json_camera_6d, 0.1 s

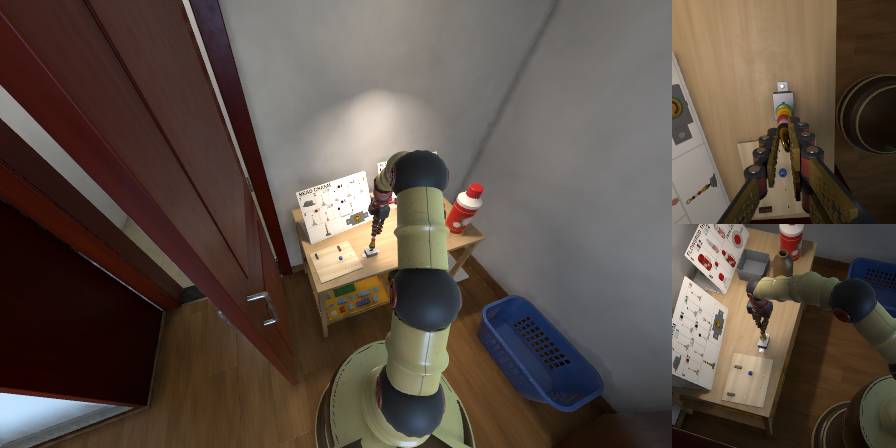R 187 30 1070, 0 68 74, 31 70 -64, 11. Camera 1002, 0 -68 -74
{"arm": {"position": [0.187, 0.030, 1.070], "rotation": [0.951, -0.226, 0.210, 0.309, 0.701, -0.643], "gripper": 0.011}}

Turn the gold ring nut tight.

{"arm": {"position": [0.188, 0.030, 1.069], "rotation": [0.983, 0.132, -0.125, -0.182, 0.723, -0.666], "gripper": 0.000}}
